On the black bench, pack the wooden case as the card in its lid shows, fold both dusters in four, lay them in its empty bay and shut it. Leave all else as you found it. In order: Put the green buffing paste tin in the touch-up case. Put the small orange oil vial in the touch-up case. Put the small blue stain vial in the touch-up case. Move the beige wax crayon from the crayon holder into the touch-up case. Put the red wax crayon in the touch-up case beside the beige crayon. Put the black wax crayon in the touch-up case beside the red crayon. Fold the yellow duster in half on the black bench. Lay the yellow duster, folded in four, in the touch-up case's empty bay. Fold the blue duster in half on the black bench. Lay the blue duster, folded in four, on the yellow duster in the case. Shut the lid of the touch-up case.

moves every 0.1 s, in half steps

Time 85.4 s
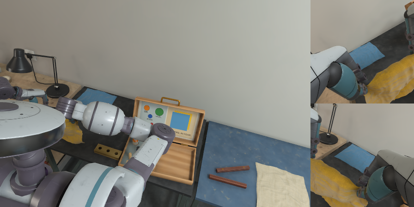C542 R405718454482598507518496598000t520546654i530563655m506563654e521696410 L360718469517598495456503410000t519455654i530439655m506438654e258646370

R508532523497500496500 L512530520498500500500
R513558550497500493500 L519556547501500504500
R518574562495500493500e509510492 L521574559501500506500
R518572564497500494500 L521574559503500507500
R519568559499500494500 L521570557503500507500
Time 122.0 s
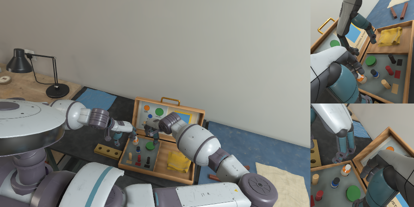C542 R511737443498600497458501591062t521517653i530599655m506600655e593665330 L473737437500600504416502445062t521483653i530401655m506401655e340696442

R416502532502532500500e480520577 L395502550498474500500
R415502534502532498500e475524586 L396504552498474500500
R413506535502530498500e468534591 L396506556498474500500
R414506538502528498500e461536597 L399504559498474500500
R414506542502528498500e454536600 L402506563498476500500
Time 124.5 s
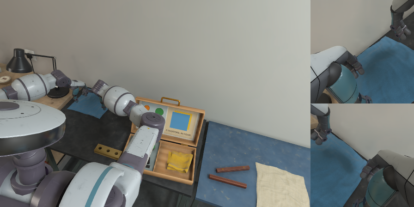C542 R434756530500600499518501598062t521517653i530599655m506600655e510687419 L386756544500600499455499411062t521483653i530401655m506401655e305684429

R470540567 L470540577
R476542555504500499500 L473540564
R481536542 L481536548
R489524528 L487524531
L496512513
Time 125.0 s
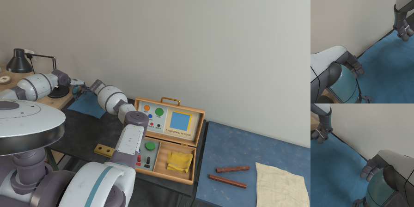C542 R428764541500600500518500598062t521517653i530599655m506600655e491690422 L380764557500600499455500411062t521483653i530401655m506401655e316688435

hold
hold
hold
hold
hold
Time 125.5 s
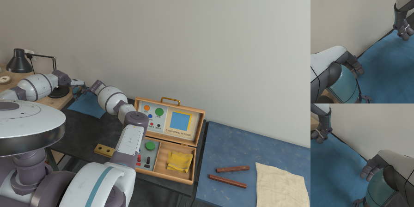C542 R428764541500600500518500598062t521517653i530599655m506600655e491690422 L380764557500600500455500411062t521483653i530401655m506401655e317689435

R500502502
L500500500
R498500502
hold
hold
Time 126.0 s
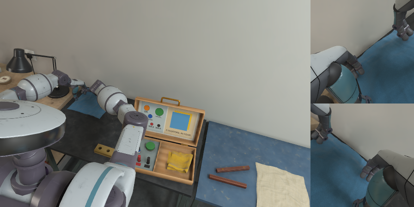C542 R428764541500600500518500598062t521517653i530599655m506600655e490690422 L380764557500600500455500411062t521483653i530401655m506401655e317689435

hold
R502502500 L500502500
R506512497 L506512497500498500500
R509524496500498500500 L511520496
R507526497 L509524496
R504518499 L504518499
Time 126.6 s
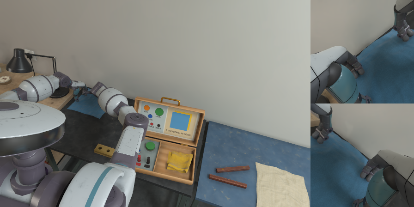C542 R430768541500600500517500599062t521517653i530599655m506600655e491692421 L382767556500600500456500410062t521483653i530401655m506401655e318690435

R500510500 L500512500
R500508500 L500508498
R500508500
Lm500499500
Lt501501500
Rm499499500
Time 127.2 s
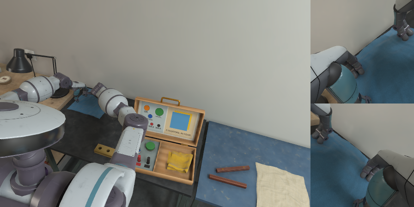C542 R430768541500600501517499599062t521517653i530599655m506600654e490692421 L382768556500600500456500410061t521482653i530401655m506401654e318691435

Rt501499500 Lm501499500
Rt501505500i500496500m500497500 Lt501496500i500504500m500503500
Ri500495500m500495500 Lt501495500i500505500m500505500
Li500505500
R500506502t500505500i500495500m500495500 Li500505500m500505500
Ri500495500m500495500 Lt501496500i500505500m500505500
Rt500504500i500495500m500495500 Li500505500
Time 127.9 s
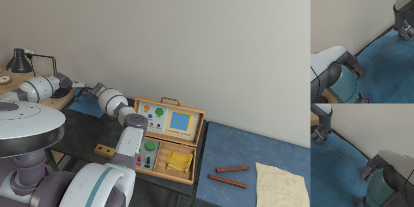C542 R429768540500600501517499599051t521521653i529593655m506593654e490692421 L382768556500600500456500410052t521480653i530407655m506408654e318691435

Rt500504500i500495500m500495500 Lt500495500i500505500m500505500
Rt500504500i500494500m500495500 Li500505500m500504500
Rt500505500m500495500 Lt500495500i500506500m500505500
Rt500505500i500494500m500495500 Lt500495500i500506500m500505500
Rt500505500i500494500m500495500 L498508502t501495500i500506500m500504500
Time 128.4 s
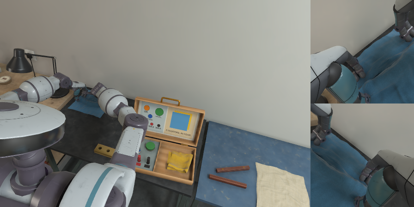C542 R429768540500600501517499599040t521525653i530587655m506585654e490692421 L382768556500600500456500410041t521476653i530414655m506415654e318691435

R502508502t501505500i500494500m500495500 Lt501494500i500506500m500504500
Rt501505500i500494500m500495500 Li500506500m500504500
Rt500506500i500493500m500495500 Lt500494500i500506500m500504501
Rt500506500i500493500m500495500 Lt500494499i500507499m500505500
Rt500506499i500493499m500495500 Lt500493500i500507500m500505500
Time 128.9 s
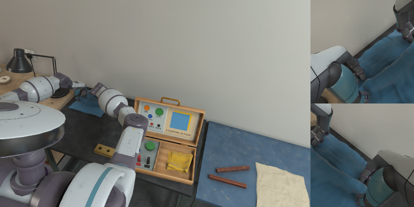C542 R429768541500600501517499599026t521532654i530578655m506578654e490692421 L382768556500600500456500410029t521471653i530422655m506421655e318691435

Rt500506499i500492499m500495500 Lt500494500i500506500m500506500
Rt500506500i500493500m500495500 Lt500494500i500506500m500505500
Rm500495500 Lt500494500i500507500m500505500
Rt500504500i500494500m500495500 Lt500494500i500507500m500506500
Rt500505500i500492499m500495500 Lt501493500i499508499m500505500
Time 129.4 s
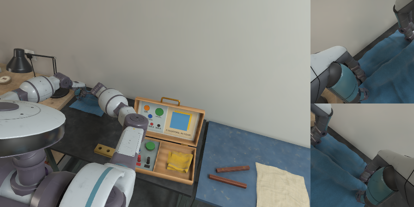C542 R429768541500600501517499599011t521539653i530571655m506570655e490692421 L382768556500600500456500410012t521462654i530431656m506429655e318691435

Rt500506500i500492499m500495500 Lt500494500i499509499m500506500
R502510500t500505500i500493499m500495500 Lt500493500m500506500
Rt500506500i500495499m500495500 Lt500493500m500506500
Rt500506500m500495500 Lt500492499m500505499
R503508504t500504500 Lt500491499
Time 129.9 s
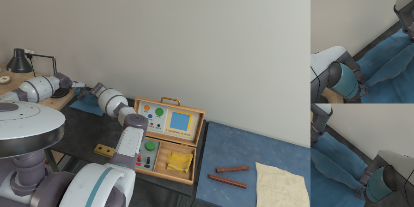C542 R429768540500600501517500599000t521544654i530563655m506563655e490692421 L382768556500600500456500410000t522457655i530437655m506438655e318691435

R503510504t501513496i499491497m500496498 Lt500491498i500504499m500502499
Rt502525491i498484494m501492496 Lt501480494i500511496m501505498
Rt503533486i498478490m501490494 L498508502t503469488i499520492m501510496
R503508504 Lt503466486i498522491m501511495
Lt503466486
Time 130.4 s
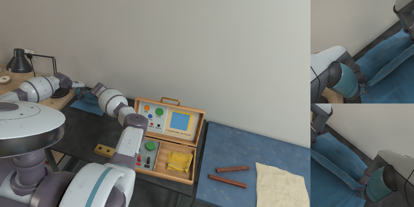C542 R429768540500600500517500599000t521546654i530562655m506560654e490692421 L382768556500600500456500410000t521455655i529438655m506440655e318691435

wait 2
L498508502
R502506502 L498506502
R502496502 L498496502
R502482502 L500484502
R501468504 L500470502
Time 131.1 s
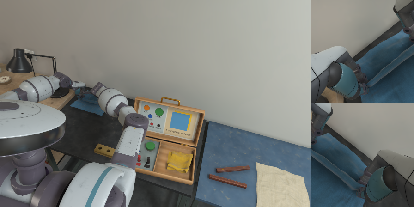C542 R429767541500600500517500599000t521546654i530562655m506560654e491692421 L382767556500600500456500410000t522455654i532439654m506440654e317690435

R498462500 L500462500
R500470498 L500468498
R500482498 L501480496
R500492500
hold
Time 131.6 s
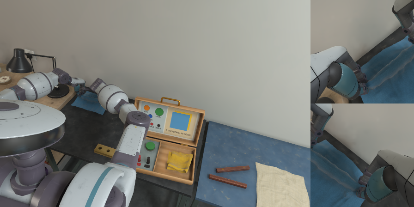C542 R429760541500600501517499599000t521546654i530562655m506560654e492689422 L382760556500600500456500410000t522455654i531439654m506440654e316688435

hold
hold
L500500500
hold
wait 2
R500502498
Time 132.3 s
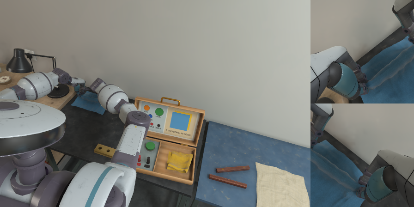C542 R429760541500600500517499599000t521546654i530562655m506560654e493689422 L382760556500600500456500410000t522455654i531439654m506440654e316688435

hold
hold
R502502500
hold
R502492498 L502492498
R505472493 L504472491
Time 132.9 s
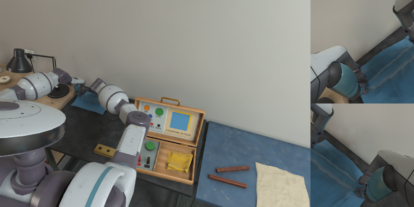C542 R429760540500600500517500599000t521546654i530562655m506560654e493689422 L383760556500600500456500410000t522455654i532439654m506440654e316688435

R508446486e533474502 L507446484
R510426478e543464502 L512426477
R510418466e553464500 L514420465
R511424449e560472495 L511424449
R506440432e565482488 L508440431
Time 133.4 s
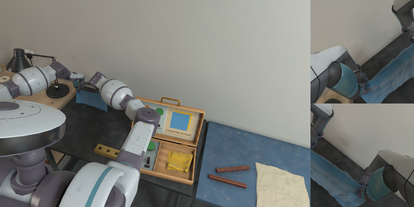C542 R432743534500600501517499599000t521546653i530562655m506560654e505682421 L385743549500600500456500410000t522455654i531439654m506440654e308681432

R500458414e566492482 L503458416
R496480401e561504480 L498482401
R493494396e557512477 L494496393
R491500396e549514479 L492500394
R491502396e543512478 L493502396
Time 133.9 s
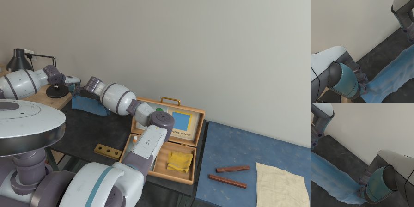C542 R431737511500600502517498599000t521546653i530562655m506560654e521683416 L385737526499600501456501410000t522455654i531439654m506440654e292677420

R489512396496502499500e537516479 L493510396
R487518399e529520480 L489516398
R482528404e519526482 L484530403
R480540412e513532481 L480540412
R475550419e503534485 L479548419
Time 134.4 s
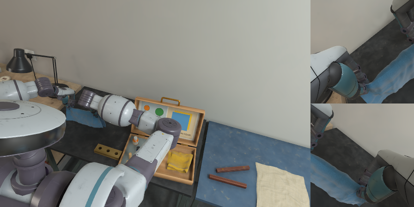C542 R427742486500600501518499598000t521546653i530562655m506560654e528688410 L381742501499600501456501410000t521455654i531439654m506440654e279675407

R476556425e499538486 L476556425
R475556429e497538486 L477556429498500498500
R477554431e495538487 L477554431
R477552433e495536487 L479552433
R480552437e493538485 L480552437498502500500
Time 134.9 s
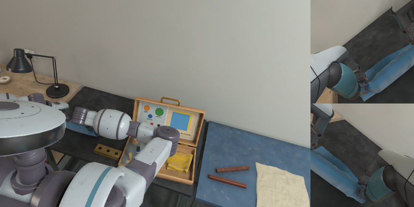C542 R421755468500600500518500598000t521546653i530562655m506560654e527698407 L376755483500600500457500410000t521455654i531439654m506440654e271673396

R482548444e492534487 L481548442
R482544448e492530487 L482544448
R484538456e492526489 L486538456
R487530464e494522491 L487528464
R491522473e497516494 L491520473
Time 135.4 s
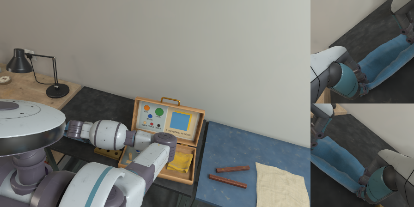C542 R417765456500600500518500598000t521546653i530562655m506560654e525705404 L372765471500600500456500410000t521455654i531439654m506440654e268672390

L495512487
hold
hold
hold
hold
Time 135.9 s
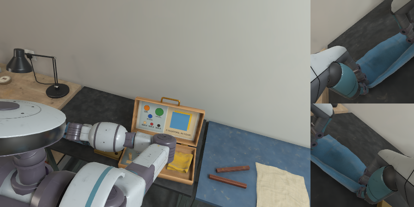C542 R417766454500600500518500598000t521546653i530562655m506560654e525706404 L371766469500600500456500410000t521455654i531439654m506440654e267672389

hold
hold
R500498500 L500498500
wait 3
R500502500 L500502498
Rt503522491i499488494m501498497 Lt502475491i498511495m500502497
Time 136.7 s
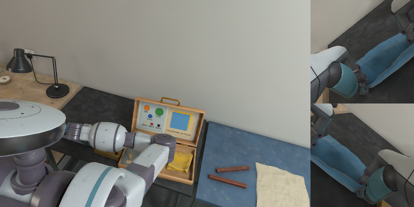C542 R417766454500600500518500598000t521546653i530562655m506560654e525706404 L371766469500600500456500410000t521455654i531439654m506440654e267672389

R500504498t501506497i500504499m500509500 L499504496t501493496i498496499m500491499
R499502496t500494499i500515501m500514500 Lt500505499i499486501m500486501
R497502493t501491500i500515500m500516501 L499504492t500509499i499483501m500484500
R496502489t501489501i499513500 L496502489t501511501i499486500
R494502481t500495501i500504500m500505501 L494502481t500505500i499495499m500495500
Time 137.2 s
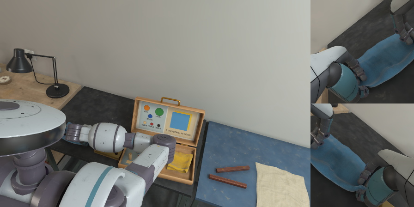C542 R416767453500600500518500598017t522540653i530578655m506577654e525707403 L371767468500600500456500410018t521461653i530422655m506423654e267671388

R493502475 L491500475t500501500
R491500473i500498500m500499500 L491500473i500502500m500501500
R491498475m500499500 L491498475m500501500
R493486485e497494505 L495486485
R497472494e499484508 L499472494
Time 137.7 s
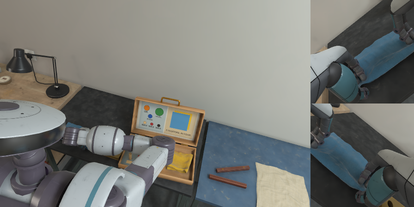C542 R414766447500600500518500598019t521538653i530577655m506577654e524708403 L369766462500600500456500410019t521462653i530423655m506423654e264669384

R500458500e502478512 L500458500
R502458498e502482510 L500456500
R502470500 L500470500
R500486500
L500500500
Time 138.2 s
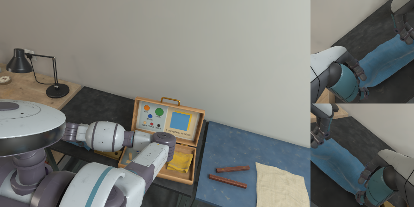C542 R415758447500600500518500598019t521538653i530577655m506577654e524704405 L369758462500600500456500410018t521462653i530423655m506423654e263665383

hold
hold
hold
R501498506500492500500t500498500i500502500m500502500 L504500499500506500500t500502500i500498500m500498500
R502498512500486502500t500495500i500505500m500506500 L506500501502514500500t500506500i500494500m500494500
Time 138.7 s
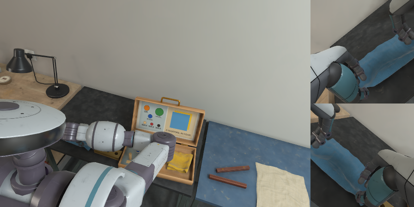C542 R415758448500600500515500599020t521537653i530578655m506578654e525704405 L369758462500600500454500411020t521463653i530422655m506422654e263665383

R504498522500476502500t500492500i500509500m500509500 L511500502502524500500t500509500i500491500m500491500
R505500526498470502500t500490500i500511500m500511500 L513500502502530500500t500511500i500489500m500489500
R506498531498464502500t500489500i500511500m500511500e538466495 L516498501502534502500t500511500i500489500m500489500
R506500533499462504500t500488500i500511500m500511500e540464495 L516500501502538502500t500511500i500489500m500489500
R506500533499462504500t500489500i500510500m500510500 L516500501502538502500t500510500i500490500m500490500
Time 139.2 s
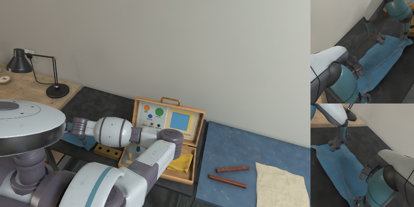C542 R416758455499600499487501599052t521522653i530594655m506595654e532697404 L373758462499600502430501428053t521478653i530405655m506405654e264665384

R508500533499462504500 L514500501502538500500i500494500m500494500
R506498533499462504500 L516498501502538500500
R506498533498462502500 L514498501502538502500
R502500532498462502500e519466503 L516500501502538502500
R502500532499462504500e515464505 L516502501502538500500
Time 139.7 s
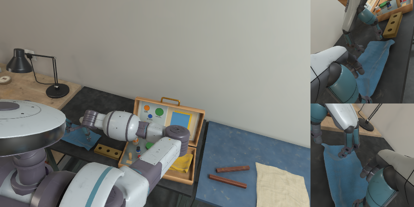C542 R416758462498600497455502589062t521517653i530599655m506599654e538690404 L377758462499600504411501455062t521483653i530401655m506401654e266667387

R500500533499464504500 L518502501502536500500
R497500529497464505500 L518502501502536502500e513506524
R493500528499466504500 L518502499502536502500
R493502528498466502500 L518502499502534502500
R488506525498466502500 L518506497502532502500
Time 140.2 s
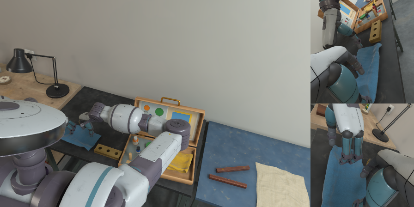C542 R415759469498600495430502572062t521517653i530599655m506600654e538683406 L381758462500600506401501484062t521483653i530401655m506401654e269669393

R482504526498468502500 L522506498502532502500
R476506523499470504500 L522508496500532502500
R471508520498470502500e468490522 L523508494500532502500
R467510518498470502500e462498523 L523510494502530500500
R461510518498470502500e455506523 L525512493502530500500
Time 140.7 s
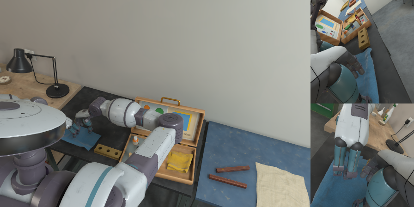C542 R408760475497600493414501551062t521517653i530599655m506600654e531680412 L387760461502600508401501511062t521483653i530401655m506401654e274674399

R456512516498472502500e451516519 L527514491500528502500
R456512514500472502500e450518517 L527512491500528502500
R463510511500476502500e456518514 L523510492502522502500
R475510509500482502500 L517510493502518500500
R487504506 L509504496500510500500
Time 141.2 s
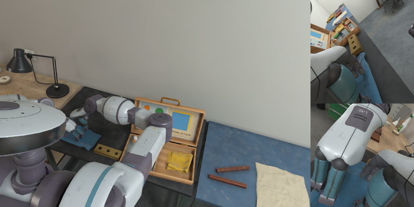C542 R400763478497600492405500532062t521517653i530599655m506600654e519684416 L393763459503600509405500531062t521483653i530401655m506401654e279679405

R494500501500496500500
hold
hold
L500500500
R502510500500504500500 L500506502500504500500
R506524501500512500500 L501518504500510500500
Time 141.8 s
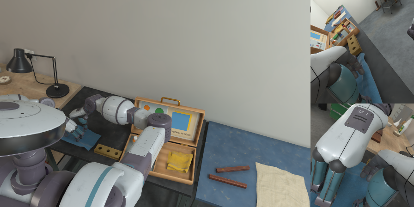C542 R399763478497600492405500532062t521517653i530599655m506600654e518685416 L393763459503600508405500533062t521483653i530401655m506401654e280679406

R508532501500512500500 L501526504500510500500
R506526501500508500500 L501524504
R502516500 L500516502
R498508500 L500510500
R500508498
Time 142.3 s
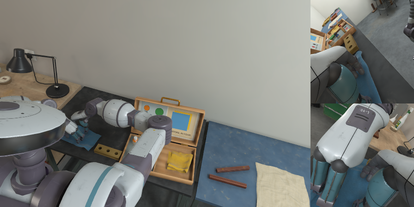C542 R400768478497600492407500538062t521517653i530599655m506599654e519687415 L393768460504600508407501537062t521483653i530401655m506401654e281682407

R500508500t501500500 L500506500500502502500
hold
R500508500 Li501499500
hold
Rt501502500i500498500m500499501 Lt500497500i501501500m500502500
Rt501505500i500495500m500496501 Lt500494500i500505500m500505500
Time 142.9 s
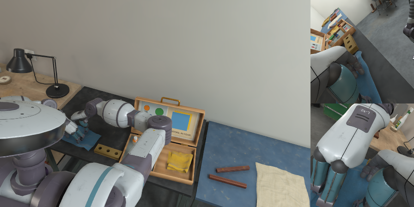C542 R400768478497600492407500538062t521516653i530599655m506599654e519687415 L393768460504600508407500537061t521483653i530401654m506401654e282682407

R500506500
Rt500505500i500495500m500495500 Lm500505500
Rt500504500i500495500m500495500 Lt500496500i500505500m500505500
Rt500504500i500495500m500495500 Lt500496500m500505500
Rt500504500i500495500m500495500 Lm500505500
